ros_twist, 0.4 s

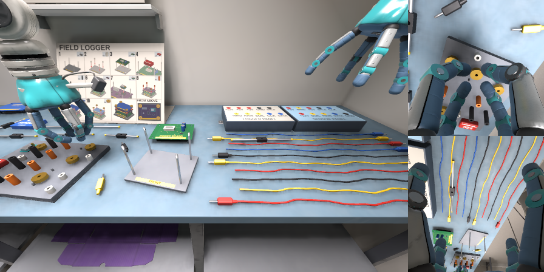R 467 -302 206, -4 18 -98, -83 54 13, 126, tips 0 -73 123, 72 0 123, 0 72 123, -72 0 123. L 428 300 91, 0 0 -100, -47 -88 0, 22, tips 0 18 123, 18 0 123, 0 -18 123, -17 0 123. Base. Head 0 34. Camera 165 0 267, 82 0 -57, 0 -100 0

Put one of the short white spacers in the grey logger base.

right_twist: {linear: {x: 0.000, y: 0.000, z: 0.000}, angular: {x: 0.00, y: 0.00, z: 0.00}}
right_gripper: {position: 0.126}
right_thumb: {thumb_x: 0.000, thumb_y: 0.000, thumb_z: 0.000}
right_index: {index_x: 0.000, index_y: 0.000, index_z: 0.000}
right_middle: {middle_x: 0.000, middle_y: 0.000, middle_z: 0.000}
right_ring: {ring_x: 0.000, ring_y: 0.000, ring_z: 0.000}
left_twist: {linear: {x: 0.000, y: 0.001, z: -0.040}, angular: {x: 0.00, y: 0.00, z: 0.00}}
left_gripper: {position: 0.023}
left_thumb: {thumb_x: 0.000, thumb_y: 0.000, thumb_z: 0.000}
left_index: {index_x: 0.000, index_y: 0.000, index_z: 0.000}
left_middle: {middle_x: 0.000, middle_y: 0.000, middle_z: 0.000}
left_ring: {ring_x: 0.000, ring_y: 0.000, ring_z: 0.000}
cmd_vel: {linear: {x: 0.000, y: 0.000}, angular: {z: -0.002}}
head: {pan: 0.00, tilt: 0.00}
